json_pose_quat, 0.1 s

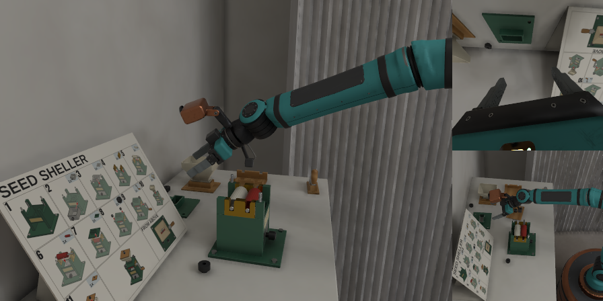R 712 -372 167, 77 -20 -60, 10 97 -21, 94. Camera 659 550 446, -4 -97 -25, -100 4 1
{"arm": {"position": [0.712, -0.372, 0.167], "rotation": [0.433, -0.002, 0.894, -0.115], "gripper": 0.094}}

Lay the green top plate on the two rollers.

{"arm": {"position": [0.742, -0.424, 0.113], "rotation": [0.447, 0.106, 0.886, -0.069]}}
